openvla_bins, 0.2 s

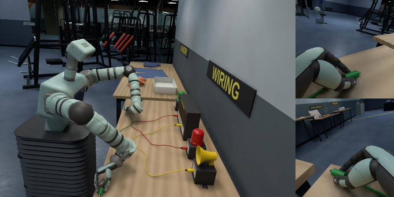R -187 368 807, 3 84 -55, -99 -2 -10, 4, tips 13 27 105, 13 52 106, 5 37 62. L -132 93 1536, 18 29 94, 96 14 -23, 4, tips 14 -27 105, 14 -50 106, 6 -36 62. Base. Camera 652, 6 -93 -36

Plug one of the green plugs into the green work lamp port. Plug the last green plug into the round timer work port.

132 111 126 134 114 118 0 129 138 125 130 118 124 129 128 126 130 119 124 124 136 131 0 129 121 125 129 135 125 128 129 126 128 128 128
